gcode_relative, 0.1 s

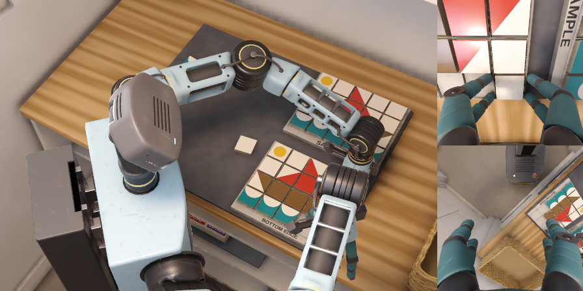R 372 -175 335, 0 0 -100, 0 100 0, 112, tips 19 -66 131, 19 66 131, -19 66 131, -19 -66 131. L 557 91 38, 0 0 -100, 72 70 0, 53, tips 18 34 131, 19 -36 131, -19 -35 131, -19 34 131. Base. Camera 76 -668 1509, 10 54 -83, 97 -24 -4

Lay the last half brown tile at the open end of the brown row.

T2 G91 G1 X0.3 Y1.3 Z4.4 A0.0 B0.0 C0.0 S53.5
